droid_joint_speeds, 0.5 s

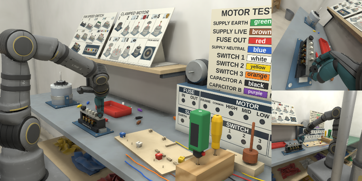R joints -34 -4 -29 122 39 42 -73, 418 116 86, -1 -1 -100, 60 80 -1, 18, tips 12 23 104, 21 53 106, 5 54 105. Torso joints 413. Base. Camera -136 -810 442, 61 76 -23, 78 -63 0

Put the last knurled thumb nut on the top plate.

[1.22, -0.15, 1.59, 0.15, -1.57, -0.25, 2.92, 0.96, 0.000, 0.000, 0.000, 0.000, 0.000, 0.000, 0.000, 0.000, 0.000, 0.001, 0.000, 0.000, 0.000]
